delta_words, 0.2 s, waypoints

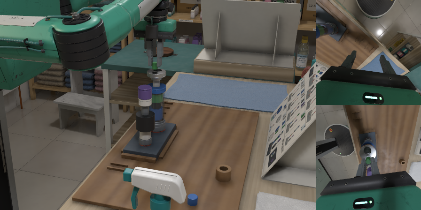R -6 364 1191, 0 100 0, 97 0 -25, 15. L -23 386 1411, 0 100 0, -24 0 97, 72. Base. Camera 619, 0 39 92, 100 -1 0

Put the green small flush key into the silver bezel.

R down 5 tipaway 0 close 14 L left 1 tipaway 0 B500500500
